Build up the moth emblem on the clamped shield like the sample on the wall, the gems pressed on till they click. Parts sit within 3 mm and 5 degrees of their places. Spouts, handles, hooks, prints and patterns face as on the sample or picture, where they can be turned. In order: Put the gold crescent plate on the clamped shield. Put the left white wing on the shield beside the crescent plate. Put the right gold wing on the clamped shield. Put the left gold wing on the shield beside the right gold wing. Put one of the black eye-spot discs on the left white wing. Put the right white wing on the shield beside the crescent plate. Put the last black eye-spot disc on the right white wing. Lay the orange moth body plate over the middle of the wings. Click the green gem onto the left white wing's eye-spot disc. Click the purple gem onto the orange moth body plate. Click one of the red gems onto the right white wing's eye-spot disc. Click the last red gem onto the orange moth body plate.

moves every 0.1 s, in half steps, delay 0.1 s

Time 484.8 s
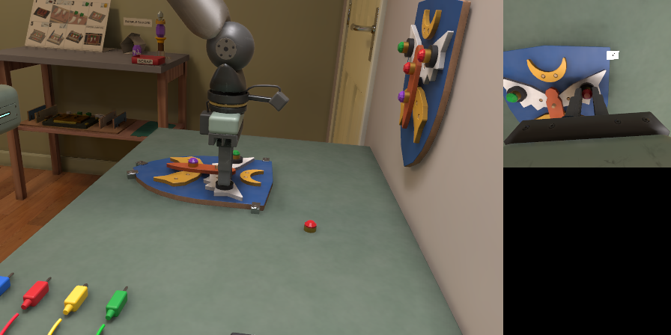C521 R492577432500600500492500400018e425458442

R500494500500500500509
hold
hold
R500494500
R500480500
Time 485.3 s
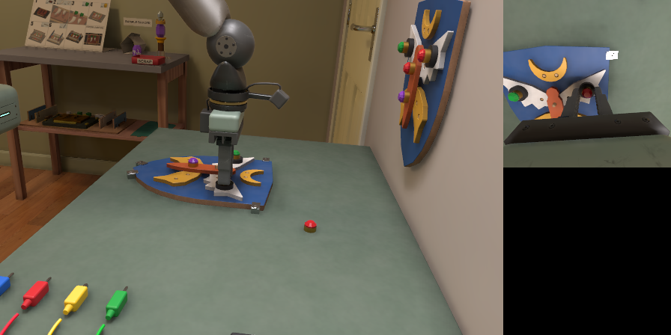C521 R492576432501600500492500400027e424457442

R513474489500502500500
R538476471500506500500
R563486451500510500503
R580494438499514497500
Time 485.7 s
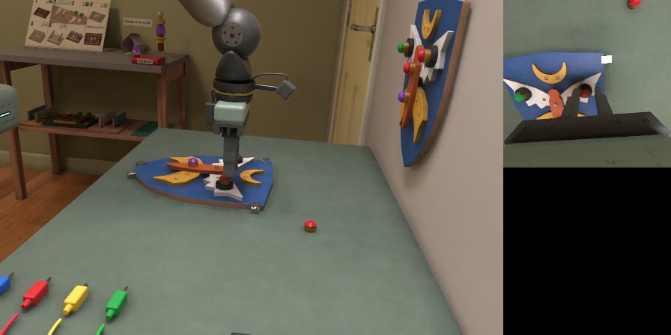C521 R496571430501600500490500400027e424457440

R590500429499516497500
R593500427499516497500
R584506435499514497500
R571512446499510497500
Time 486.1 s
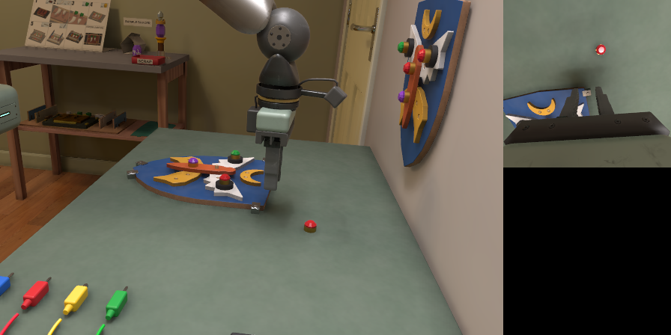C521 R514570415501600500479500402030e433474433

R557518457499508497500
R538524474499506497500
R519526488499504497500
R507516495
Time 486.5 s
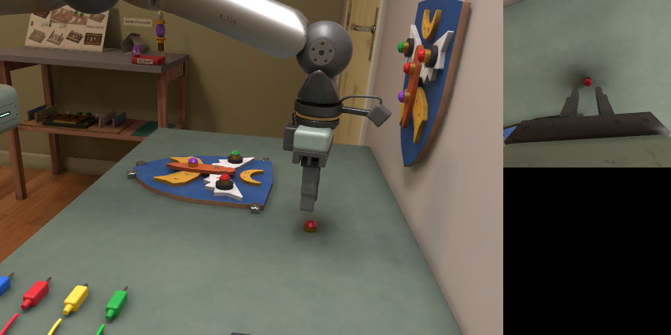C521 R526574405502600500473500404030e439498427

hold
hold
hold
R502510501
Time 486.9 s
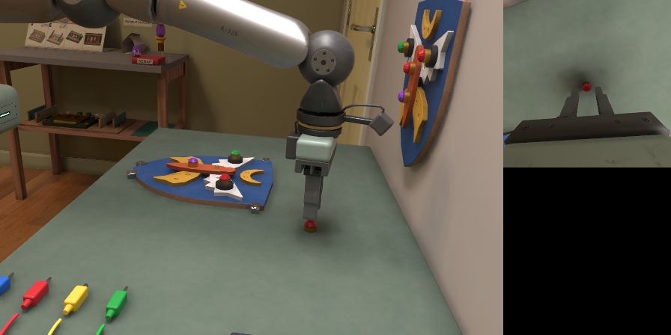C521 R527576405503600499472500404030e439501427

R502520501
R500526500
R500524500
R500520500498500499500
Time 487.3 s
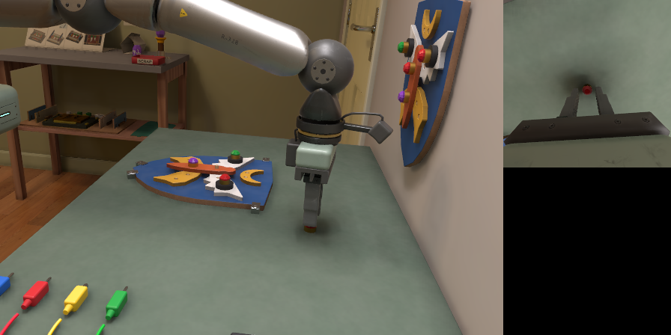C521 R527580405503600499472500404030e439504427

R502516501
hold
hold
hold
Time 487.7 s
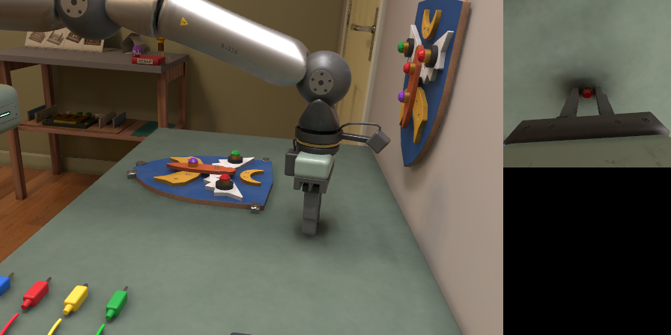C521 R528583405503600499472500404030e439506427

R498500499500500500470
hold
hold
hold
